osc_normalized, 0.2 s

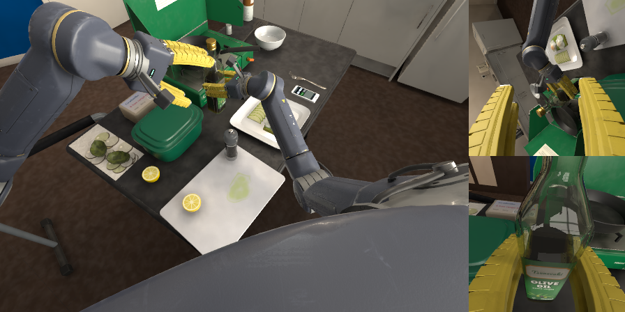R 752 -231 174, 79 51 -34, 54 -84 0, 59. L 515 -120 394, 21 -73 -65, -8 65 -76, 86. Camera 85 -28 732, 50 -22 -84, -40 -92 0

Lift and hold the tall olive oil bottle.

[-0.010, 0.000, 0.023, -0.023, -0.019, 0.009, 0.09, 0.002, -0.004, -0.004, 0.007, -0.018, -0.007, -0.55]
